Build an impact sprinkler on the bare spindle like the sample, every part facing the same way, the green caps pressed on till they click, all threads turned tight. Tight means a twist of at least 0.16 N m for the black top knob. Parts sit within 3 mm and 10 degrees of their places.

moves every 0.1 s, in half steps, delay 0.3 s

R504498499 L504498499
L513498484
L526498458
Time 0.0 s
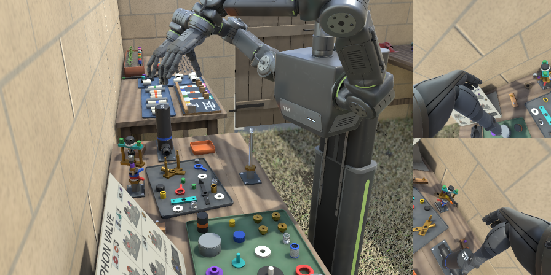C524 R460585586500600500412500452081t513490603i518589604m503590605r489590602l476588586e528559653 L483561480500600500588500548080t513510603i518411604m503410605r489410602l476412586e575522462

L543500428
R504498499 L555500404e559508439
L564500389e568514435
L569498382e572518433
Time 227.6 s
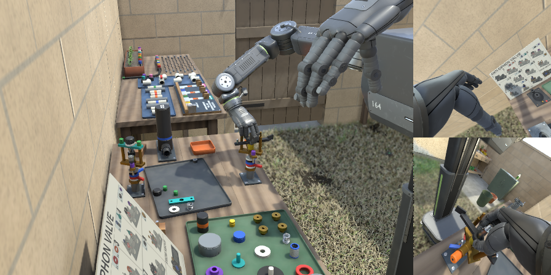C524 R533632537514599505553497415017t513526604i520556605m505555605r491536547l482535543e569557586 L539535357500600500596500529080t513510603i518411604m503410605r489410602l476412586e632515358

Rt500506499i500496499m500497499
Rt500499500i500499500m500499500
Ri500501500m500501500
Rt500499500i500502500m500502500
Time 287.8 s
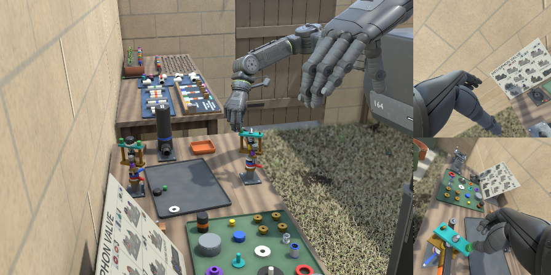C524 R523619535500600501459501409021t512523605i520556605m505557605r491534555l482533549e591560596 L540535356500600500596500529080t513510603i518411604m503410605r489410602l476412586e632515358

R508490501
R513488506t502497500
R518488515t500499500
R519496521t499503499
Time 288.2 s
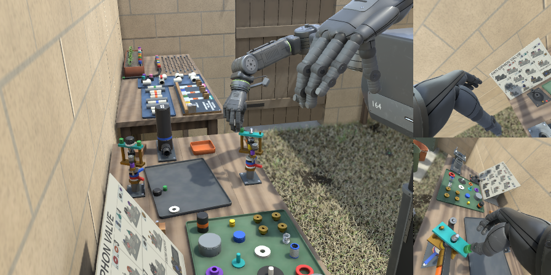C524 R523618535501600500459500409027t514518605i520556605m505557605r491534555l482533549e592561597 L538535357500600500596500529080t513510603i518411604m503410605r489410602l476412586e632515358

R516506523t498505499
R513518518
R508526512
R505524505
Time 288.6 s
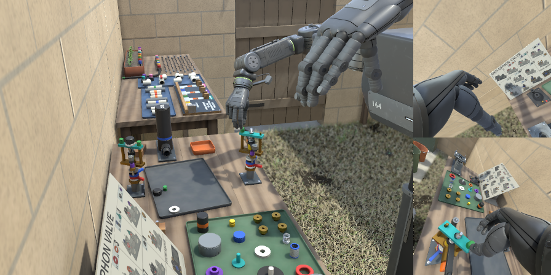C524 R526617538500600499459500409026t514518605i520556605m505557605r491534555l482533549e595561597 L539534357500600500596500529080t513510603i518411604m503410605r489410602l476412586e632515358

R504516501
hold
hold
hold
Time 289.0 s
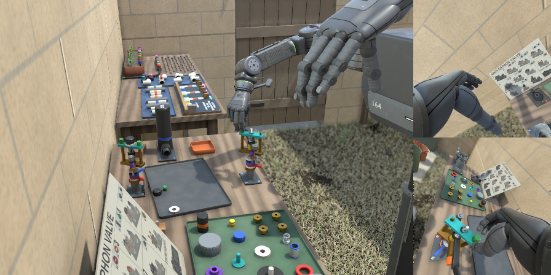C524 R527621539501600499458500409023t513521604i520556605m505557605r491534555l482533549e597561598 L539534357500600500596500529080t513510603i518411604m503410605r489410602l476412586e632515358

hold
hold
hold
R500500500
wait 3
Rt500502500i500499500m500497500l501499501
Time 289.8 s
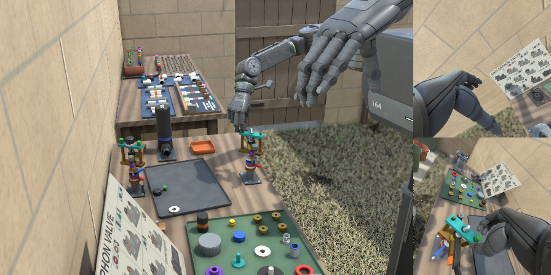C524 R527622539501600499459500409023t513521604i520556605m505557605r491534555l482533549e596561598 L539534357500600500596500529080t513510603i518411604m503410605r489410602l476412586e632515358

Rt500504500i500497500m500495500
Rt500504500m500495500
Rt500504500i500497500m500495500
Rt500504500i500496500m500495500
Rt500504500m500495500
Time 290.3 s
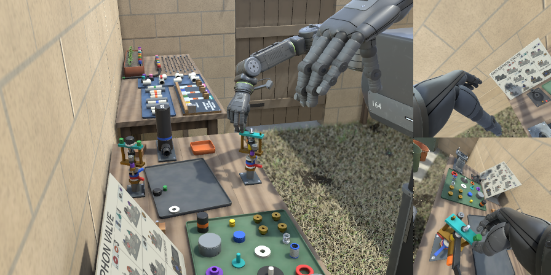C524 R526622539501600499459500409018t513524604i520555605m505554605r492534556l482533550e596561598 L539534357500600500596500529080t513510603i518411604m503410605r489410602l476412586e632515358

Rt500504500i500496500m500495500
Rt500501500i500496500m500495500
Rt500499500m500500499
Rt500502499i500499500m500498499
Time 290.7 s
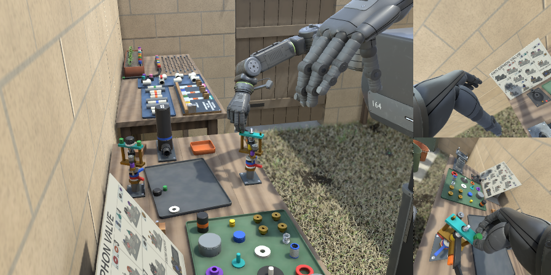C524 R526622539501600499459500409009t513528605i520550605m505548606r492534556l482533550e596561598 L539534357500600500596500529080t513510603i518411604m503410605r489410602l476412586e632515358

Rt500508498m500497499r500500499l500500499
Rr500500497l500500498
R502498498m500497499
R502496498t500505499i499498499l501500498
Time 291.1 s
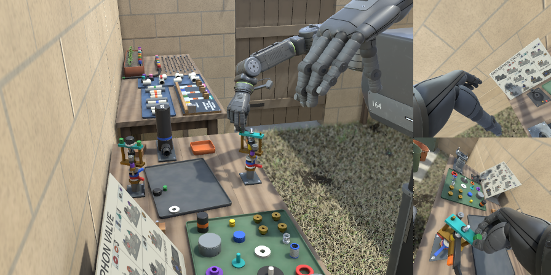C524 R526622539501600499459500409008t513527605i520549605m505547606r492534555l482533550e596561598 L539534357500600500596500529080t513510603i518411604m503410605r489410602l476412586e632515358

R502494498r500501498
R502490500l500501498
R502488500
hold
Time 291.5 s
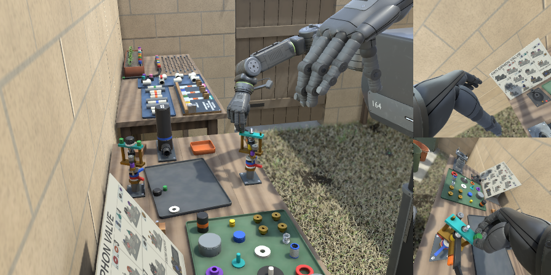C524 R526622539501600499459500409008t513528605i520549605m505547606r492534553l482533548e596561598 L539534357500600500596500529080t513510603i518411604m503410605r489410602l476412586e632515358

Rt500507498m500496498r500500499
Ri499497499l500500499
Ri499496499r500500499
hold
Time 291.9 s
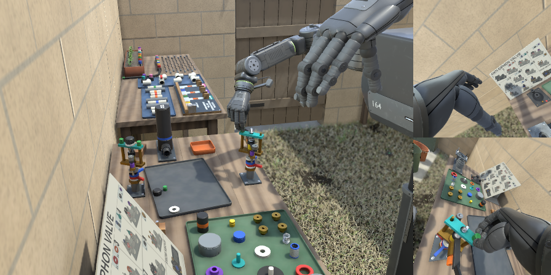C524 R526620539501600499459500409008t513528605i520550605m505546606r492535551l482534546e597561598 L539534357500600500596500529080t513510603i518411604m503410605r489410602l476412586e632515358

Rr500501499
R502498498
R502504498
R502506498
R502506500i500496499m499498500
Rt501505499i500497499m500499500
Rt501506499r500499500
